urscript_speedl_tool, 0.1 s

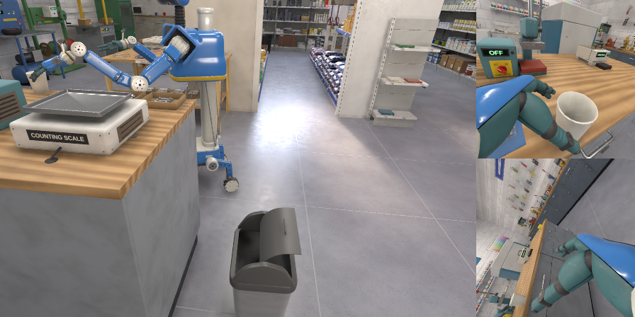R -937 295 2185, -8 -12 -99, -93 36 3, 96, tips 15 -12 123, 21 106 124, 4 106 125. L -963 345 1450, -72 67 20, 27 0 96, 96, tips 15 12 123, 21 -105 124, 4 -106 126. Base. Camera 1314, 1 48 88, 100 -2 0

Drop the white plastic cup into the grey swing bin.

speedl(in_tool([0.000, 0.000, 0.000, 0.00, 0.00, 0.00]), a=5) # right
rq_move(0) # right
set_thumb([0.000, 0.000, 0.000]) # right
set_index([0.000, 0.000, 0.000]) # right
set_middle([0.000, 0.000, 0.000]) # right
speedl(in_tool([0.018, 0.000, 0.096, 0.00, 0.00, 0.00]), a=5) # left
rq_move(1) # left
set_thumb([0.000, 0.000, 0.000]) # left
set_index([0.000, 0.000, 0.000]) # left
set_middle([0.000, 0.000, 0.000]) # left
set_base([0.000, 0.000, 0.00])
